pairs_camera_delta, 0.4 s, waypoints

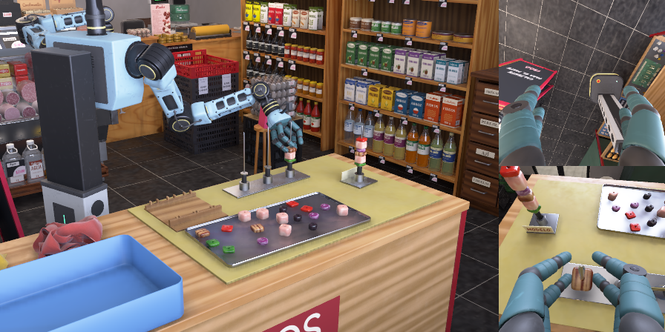R 150 -73 2007, 48 85 -20, -71 24 -66, 28, tips 19 -22 131, 19 22 131, -19 22 131, -19 -22 131. L -593 -418 2458, 0 94 34, 84 18 -51, 112, tips 19 66 131, 19 -66 131, -19 -66 131, -19 66 131. Base. Camera 751, 0 -94 -34

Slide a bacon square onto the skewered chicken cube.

R: position x=-1 y=+2 z=+1 rotation rx=+0.1 ry=-0.1 rz=+0.1 grip=+1 thumb thumb_x=+0 thumb_y=+0 thumb_z=+0 index index_x=+0 index_y=+0 index_z=+1 middle middle_x=+0 middle_y=-9 middle_z=-2 ring ring_x=+0 ring_y=+8 ring_z=-1 | L: position x=+0 y=+0 z=+0 | base forward=+0 left=+0 turn_left=+0.0
